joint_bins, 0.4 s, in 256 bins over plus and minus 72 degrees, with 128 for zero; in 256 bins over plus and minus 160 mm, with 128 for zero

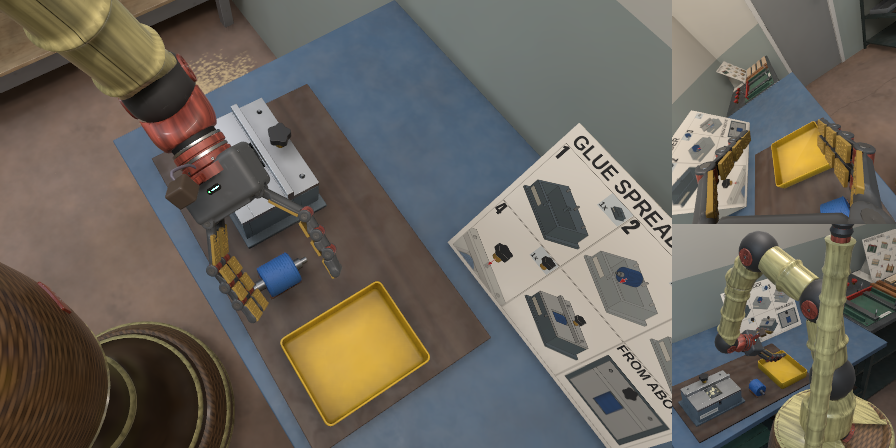R joints 5 15 47 101 -77 64 15, 425 -279 244, -16 -87 -47, -77 41 -49, 104. Torso joints 367. Camera 328 -405 832, 31 22 -92, 66 -75 4

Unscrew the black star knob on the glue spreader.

125 130 117 116 170 116 125 116 128
